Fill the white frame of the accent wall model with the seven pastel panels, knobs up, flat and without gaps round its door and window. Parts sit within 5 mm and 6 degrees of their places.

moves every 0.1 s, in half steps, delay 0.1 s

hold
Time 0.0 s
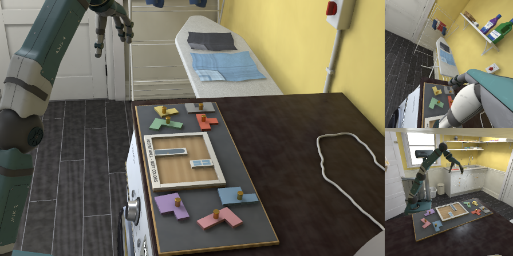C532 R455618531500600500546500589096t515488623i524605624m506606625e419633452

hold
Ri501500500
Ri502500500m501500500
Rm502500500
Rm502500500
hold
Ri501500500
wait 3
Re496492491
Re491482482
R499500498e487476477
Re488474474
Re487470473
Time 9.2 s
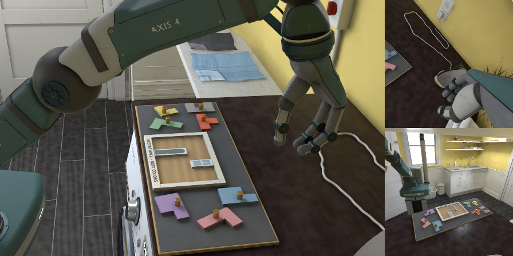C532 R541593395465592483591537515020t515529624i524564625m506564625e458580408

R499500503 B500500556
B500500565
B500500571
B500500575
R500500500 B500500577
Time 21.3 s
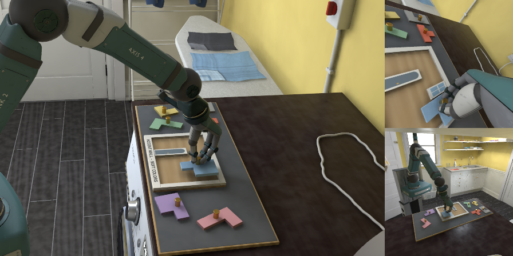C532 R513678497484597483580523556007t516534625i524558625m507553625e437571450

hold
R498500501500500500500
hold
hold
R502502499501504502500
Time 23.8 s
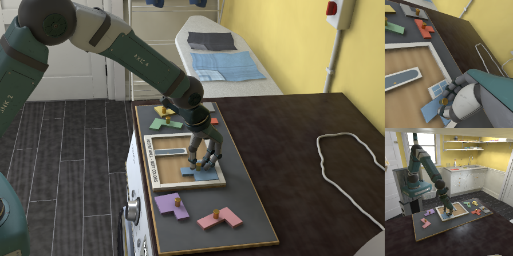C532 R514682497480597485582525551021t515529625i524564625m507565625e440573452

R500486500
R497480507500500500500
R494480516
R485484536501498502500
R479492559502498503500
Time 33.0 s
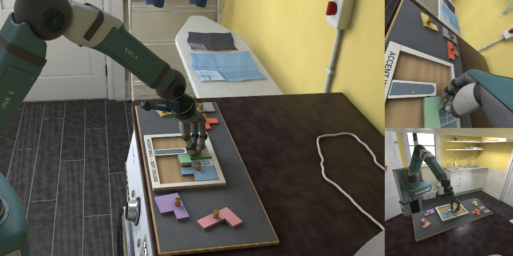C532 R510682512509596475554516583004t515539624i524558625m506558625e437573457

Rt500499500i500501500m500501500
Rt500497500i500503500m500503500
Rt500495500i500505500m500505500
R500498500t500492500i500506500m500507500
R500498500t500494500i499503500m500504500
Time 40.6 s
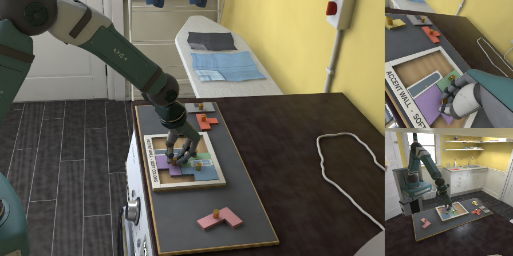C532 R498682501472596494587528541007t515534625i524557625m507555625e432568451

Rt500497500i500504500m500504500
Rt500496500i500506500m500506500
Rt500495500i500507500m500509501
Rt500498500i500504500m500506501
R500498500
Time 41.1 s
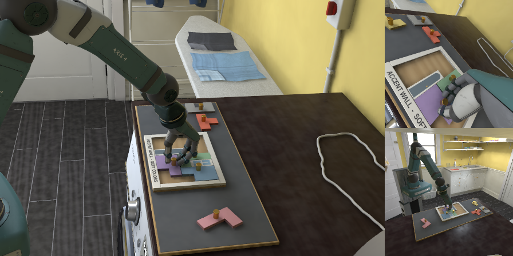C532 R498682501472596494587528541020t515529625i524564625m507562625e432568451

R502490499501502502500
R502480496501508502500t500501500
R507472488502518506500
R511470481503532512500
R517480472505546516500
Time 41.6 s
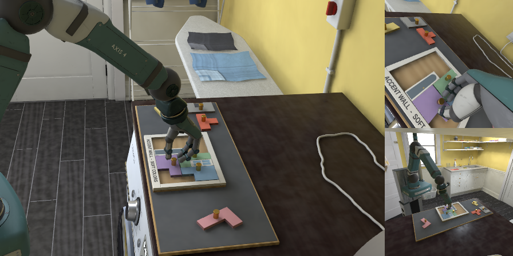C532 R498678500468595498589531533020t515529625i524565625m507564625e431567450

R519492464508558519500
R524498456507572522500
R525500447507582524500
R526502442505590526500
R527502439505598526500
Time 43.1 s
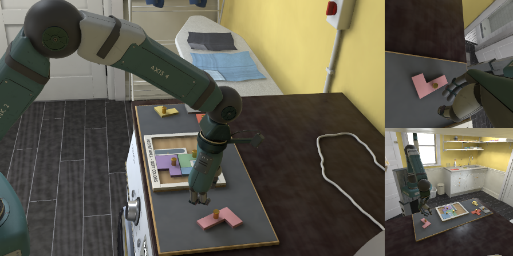C532 R518676461517588545443546432020t515529625i524565625m507564625e446573440

R513504477485552510500
R511506481487542509500
R508508487491528504500
R506508494494514502500
R502504499498506501500
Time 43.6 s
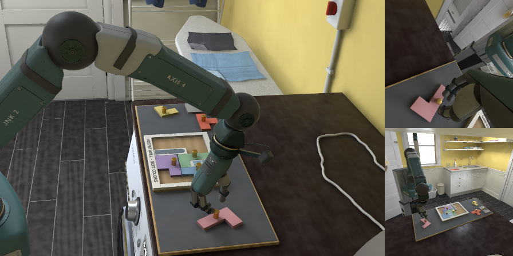C532 R522677454525593526418535455020t515529625i524565625m507564625e453578440

hold
hold
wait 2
R500506500
R500514500
R500520500
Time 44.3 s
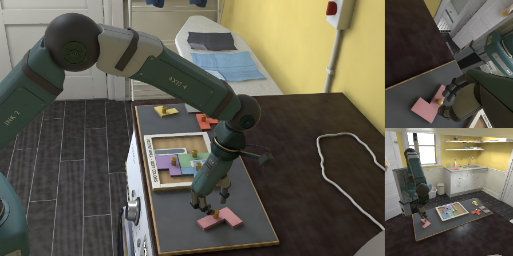C532 R522679454525594525417534456020t515529625i524565625m507564625e453579440

R500524500t500506500i500495500m500495500
R499522498
R499516498t500506500i500494500m500494500
R500508500t500501500i500494500m500494500
R500504500i499499500m500494500
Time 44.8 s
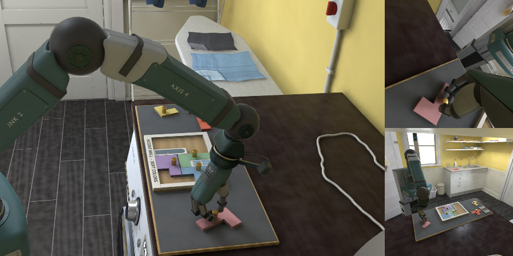C532 R522684454525594525417534456010t515534625i524559626m507558626e455581441

Rm500494499
Rt501507498i499497499m500499499
Rt501512497i499495499m499499499
Rm499499499
R500498500t501510497
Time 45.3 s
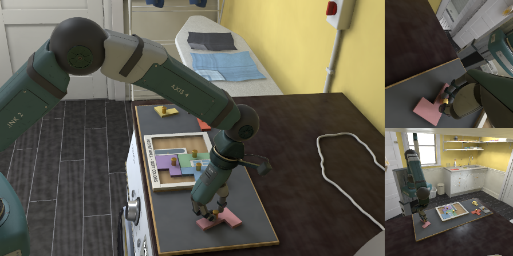C532 R522684454525594525417534456007t515534625i524558626m506555626e455581441

R500492500i499494498m500498498
R500482500502496499500
R501474497505488497500
R501470497508478495500
R501474497512468492500
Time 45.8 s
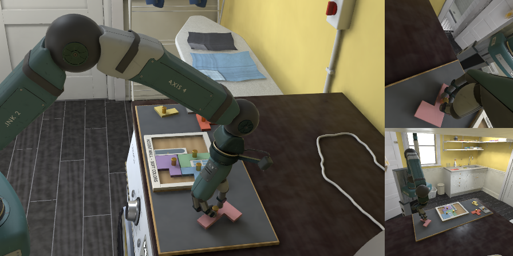C532 R522680454525593529420536452006t515536624i524559626m506555624e454579440

R501482497515458490500
R502492496516448487500
R502498496517440486500t501507498m500499500
R502502496516432485500
R503500498514426481500
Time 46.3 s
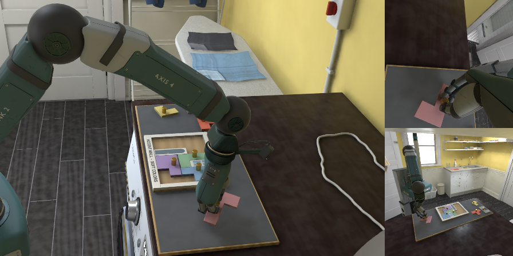C532 R522677454515585551453551428006t514536624i524559626m506555625e448575437

R503500498512418478500
R504500499509412477500
R506500501503410476500
R507498503500406474500
R504498502495404474500
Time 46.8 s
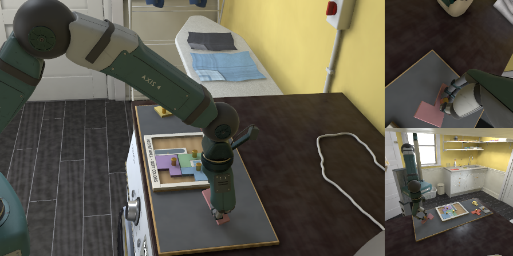C532 R523677454487580558527559424006t514536624i524559626m506555625e444571435

R502498503491406475500
R503498505488410474500
R503498508485414474500
R498498508482420476500
R498500508481426479500
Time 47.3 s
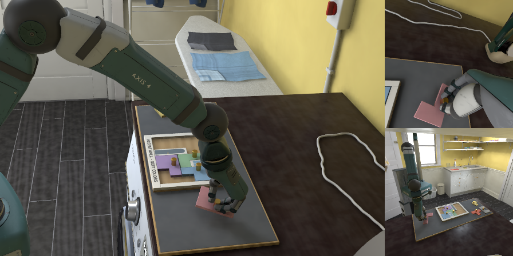C532 R523676455469591528587540469006t514536624i524559626m506555625e440569434

R498506508482434480500
R497514507483444482500i499492497m500498499
R498518504486456485500
R498522504488466489500
R498520504493478493500
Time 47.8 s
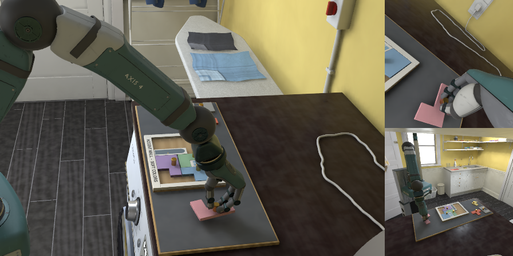C532 R523680455477597498596523514005t514536624i525557626m506555625e438568435

R499516503497488495500
R499514503
R498514501t501506499i498496499
Rt501502500i499499500m500499500
Rt500499500i500501500m500501500
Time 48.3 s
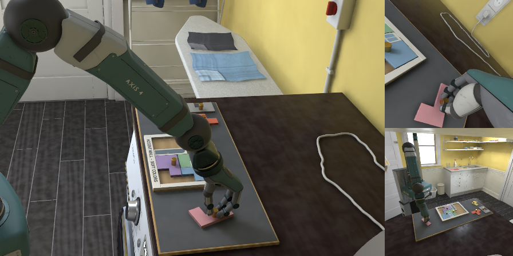C532 R522684455480598494596521521006t514536625i524558626m506555625e440569436

R500500500t500497500i501503500m500504500
Rt500495500i500505500m500506500
Rt501494499i500506499m500509500
Rt501496499i499504499m500506500
Rt501499500i499502500
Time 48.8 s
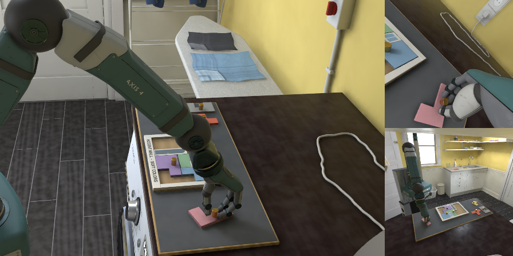C532 R522684455480598494596521521018t514530624i525564625m506563625e440569436

R500498500
R500494500
R500486500498498501500i500499500
R501480502495490503500
R502476503490480507500
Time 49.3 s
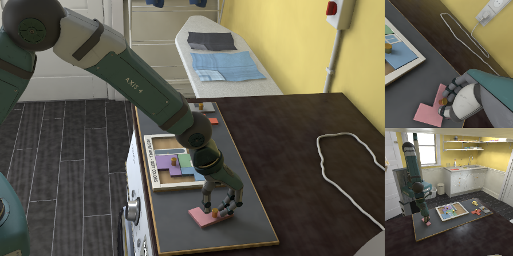C532 R522682455480598493595521522020t514530624i524564625m506564625e439569436

R505480504488472510500
R505486504486470512500
R502494503488472510500
R501498502491478508500
R501500502496488505500
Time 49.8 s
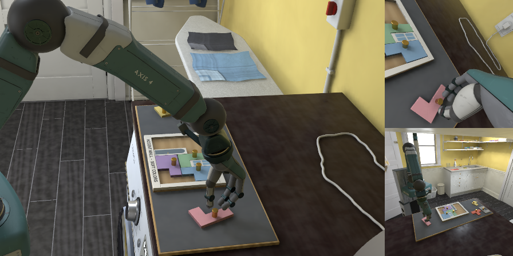C532 R523678455475594477585533541020t515530624i524564625m506564625e441570437

R501500502498496501500
hold
hold
R498506501
R498512501
R499520503
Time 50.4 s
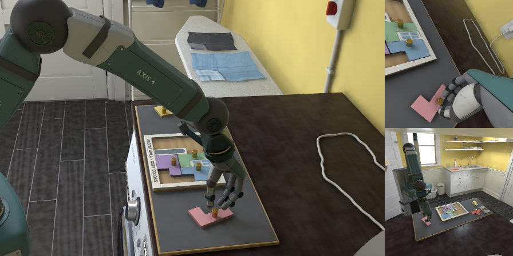C532 R523678455475593475583534544020t515530624i524564625m506564625e442570437

R499524503t501505500i500495500m500496500
R500522500
R500516500t500505500i500494500m500496500
R500508500t500501500i500494500m500496500
Rt500499500i500499500m500496500
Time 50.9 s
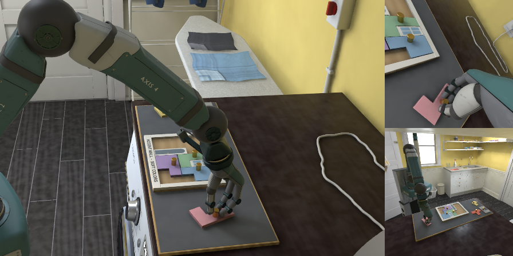C532 R523684456474593475583534544011t515534625i524559626m506561625e444572438

Rm500495500
Rt501505499i499497499m500500499
Rt501510498i499495499m500500499
Rt500509498
Rm500498499
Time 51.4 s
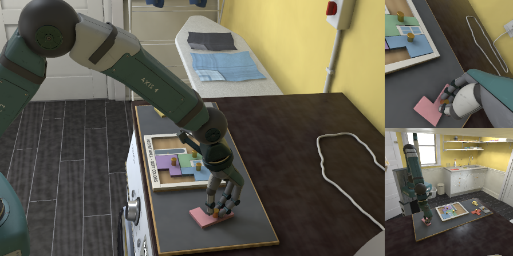C532 R523684456475593475583534544008t515534625i524557626m506558625e445572438

R500494500
R500488500502504499500
R497484499506512494500
R496484498509520489500
R496492498511524488500
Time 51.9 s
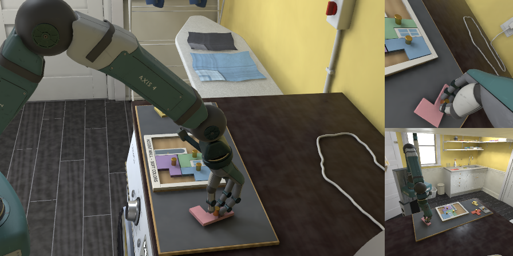C532 R523682456476594478585532541007t514535624i524556626m506559625e443571438

R498498497511524488500
R499504498509516492500
R499508498
R499508498502502499500
R500508500
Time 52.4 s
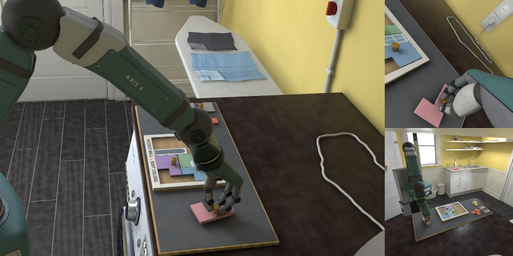C532 R522682456481598489593521529007t514535624i524556626m506559625e439569436

R500508500
R500510500t501505498
Rt500502500i500499500m500499500
Rt500499500i500501500m500501500
Rt500497500i500504500m500504500
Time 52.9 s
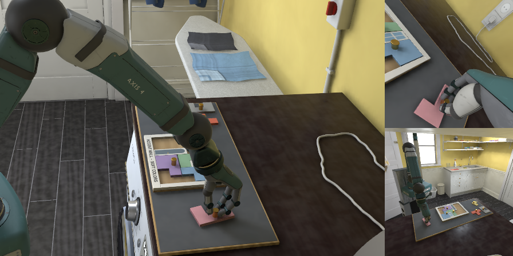C532 R522684456481598489594521528007t514535624i524556626m506559625e440569437

R500500500t500495500i500505500m500506500
Rt500494500i500508500m500506500
Rt501497500i500505500m500502500
R500498500
R500494500
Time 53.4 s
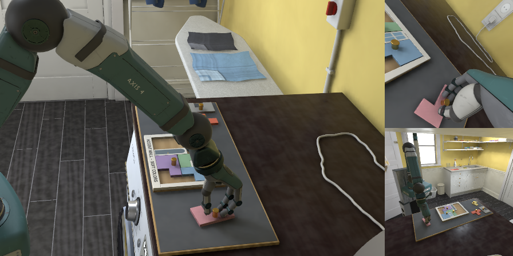C532 R522684456481598489594521528021t514529625i524564626m506565625e440569437

R500486500500498500500
R501480502495492503500
R501476502493486507500
R504480502491482511500
R505486504489478512500
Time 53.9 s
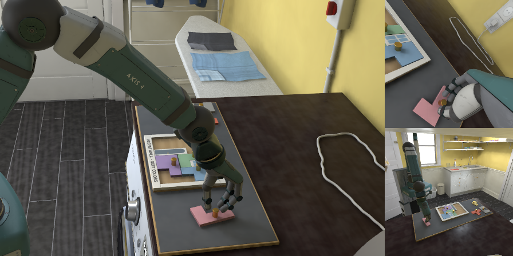C532 R522680456480597485591524533020t515529624i524565626m506564625e439569437

R504494502491480511500
R502498503493484507500
R501500502496490505500
hold
hold
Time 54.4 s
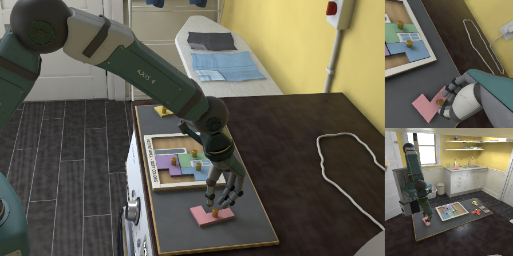C532 R523678456475593475583534544020t515529624i524565626m506564625e442570438

R500506500
R499512498
R499520498
R501524497t500506500i500493499m500496500
R502522499
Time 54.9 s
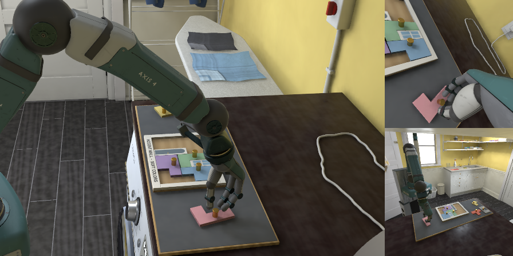C532 R523680456475593475583534544020t515529624i524565626m506564625e443571438

R500516500t500506500i500494500m500496500
Rt500501500i500495500m500496500
Ri500501500m500496500
Rt500499499m500496500
Rt500504499i499498499m500500499
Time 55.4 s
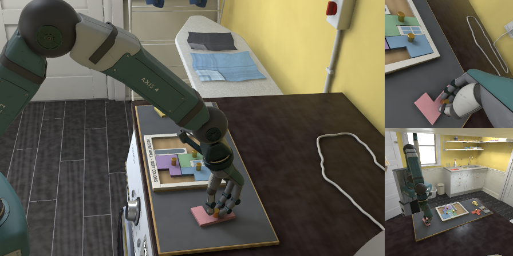C532 R523684456475593475583535544010t515533625i524557626m506558625e445572438

Rt501509498i499494499m500499499
R500500500t501507498i499495499m500500499
Rt501507498m500498499
R500492500i499496499
R500484500
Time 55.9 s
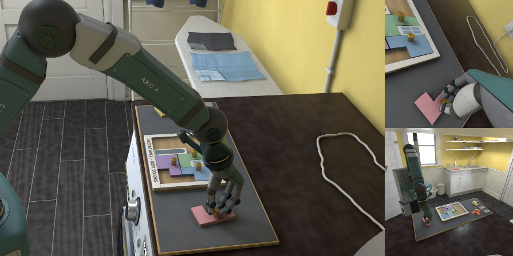C532 R523684456475593475583534544008t515535624i524557626m506558625e445572438

R498476504502502499500
R492474510502504499500
R475478528504508499500
R461486550509512499500
R445492570512516500500
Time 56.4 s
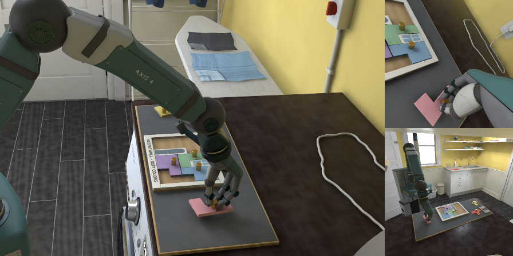C532 R521679459474594477584533542007t515535624i524557626m506558625e440570438

R435496583514518500500
R433500587516518499500
R437500582516518499500t500507498i499495498m500497499
R449500567513514501500i499494498
R463500549508510502500
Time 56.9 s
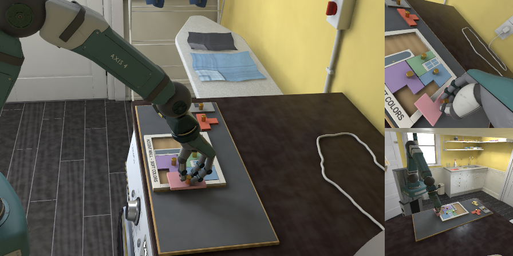C532 R505678479473596494591527532007t515536624i524557626m506558625e430565442

R480500528506506501500
R492500513t501506499i499496499
R498500504t501505499i499497499m500498499
hold
R500500500
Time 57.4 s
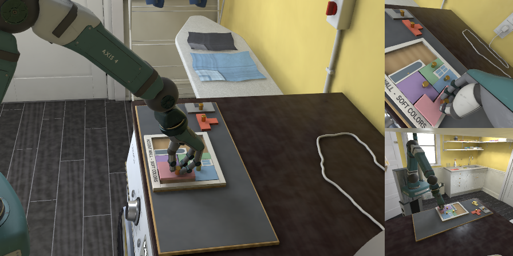C532 R500678486472596499592526529007t514535624i524556626m506558625e428564443

R500502500
R500504500499502503500
R501506502
R501506502499502503500
R500506500
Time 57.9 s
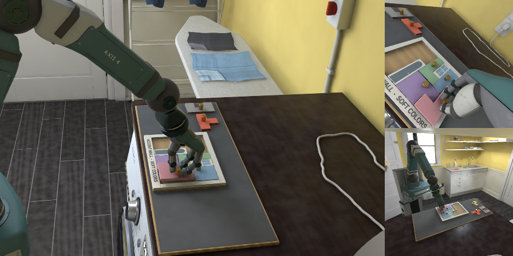C532 R500679487471596499592528528007t514535624i524556626m506558625e428565444

R502506499
R502506499
R502506499
R502506499
R500506500
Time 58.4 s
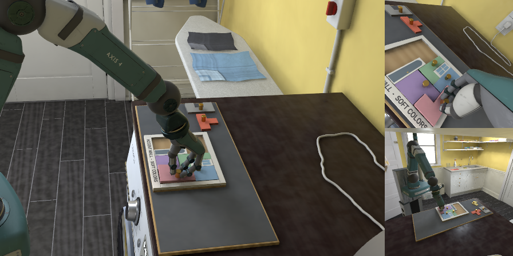C532 R500680486471596499592528528007t514535624i524556626m506558625e430565444

R499506498t502505499
R497510499
R498510501
R499508503
R499506503
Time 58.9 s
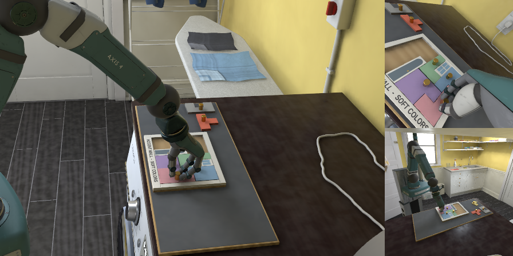C532 R500682487471596499592528528007t516535625i524556626m506558624e431566445

Rt500507498i499496499
R498502501t500508498
R498500501t500506498
Rt500502500i500499500m500499500
R500500500500502500500t500499500i500501500m500501500
Rt500496500i500503500m500503500
Rt500495500i500505500m500506500
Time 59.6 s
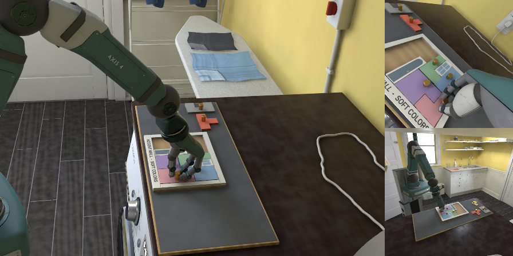C532 R500682487471596500592528527010t515533625i524557626m506558624e431566445

Rt500495499i500508499m500506500
Rt500498500i500505500m500503501
hold
R500496500
R500488500
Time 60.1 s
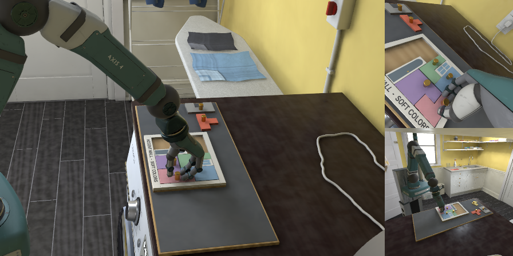C532 R500682487471596500592528527020t515529625i524564626m506564625e431566445

R498480501
R498470504
R499466510500498500500
R496470531500494500500
R492480553499490503500
